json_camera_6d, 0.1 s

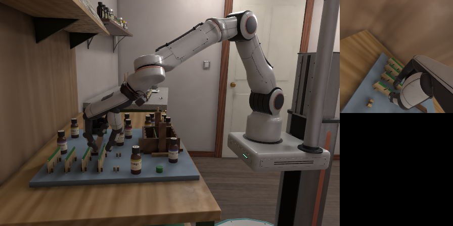R -220 106 793, -11 91 40, -99 -8 -9, 8, tips 21 46 177, 22 88 178, 9 62 106, -14 57 94, -31 56 84. Base. Camera 365, 2 -98 -21
{"arm": {"position": [-0.220, 0.106, 0.793], "rotation": [0.044, 0.406, -0.913, -0.993, -0.084, -0.085], "gripper": 0.008, "thumb": [0.021, 0.046, 0.177], "index": [0.022, 0.088, 0.178], "middle": [0.009, 0.062, 0.106], "ring": [-0.014, 0.057, 0.094], "little": [-0.031, 0.056, 0.084]}, "base": [0.000, 0.000, 0.000]}

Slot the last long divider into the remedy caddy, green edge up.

{"arm": {"position": [-0.223, 0.109, 0.791], "rotation": [0.044, 0.399, -0.916, -0.991, -0.097, -0.090], "gripper": 0.008, "thumb": [0.022, 0.045, 0.177], "index": [0.022, 0.087, 0.178], "middle": [0.008, 0.062, 0.105], "ring": [-0.014, 0.057, 0.094], "little": [-0.030, 0.056, 0.084]}, "base": [0.000, 0.000, 0.000]}
